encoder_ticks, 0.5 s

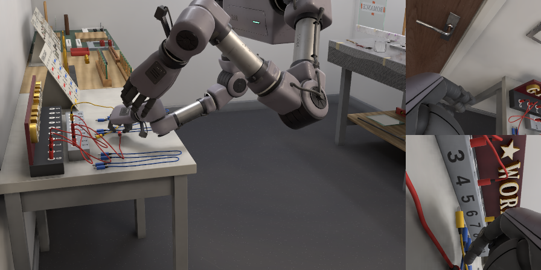R joints -14 2 87 -71 -61 50, 353 -429 25, -17 -71 -68, 86 -44 25, 10, tips 15 29 124, 22 65 125, 5 44 74, -11 40 66, -27 37 59. L joints 29 38 112 84 -100 69, 498 250 369, -33 -83 -46, -84 2 55, 96, tips 15 12 123, 26 -105 124, 5 -106 125, -16 -106 122, -40 -102 103. Torso joints 586. Base. Camera 905 1316 648, -43 -84 -34, -89 46 0
1886,2066,3035,1240,1356,2612,10,15,29,124,22,65,125,5,44,74,-11,40,66,-27,37,59,2381,2477,3317,3004,906,2831,96,15,12,123,26,-105,124,5,-106,125,-16,-106,122,-40,-102,103,586,0,0,2048

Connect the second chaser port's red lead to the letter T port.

1892,2068,2994,1221,1367,2649,11,17,28,125,22,65,125,5,43,75,-11,40,66,-27,37,59,2381,2478,3318,3005,907,2831,96,15,12,123,26,-105,124,5,-106,125,-16,-106,122,-40,-102,103,586,0,0,2048
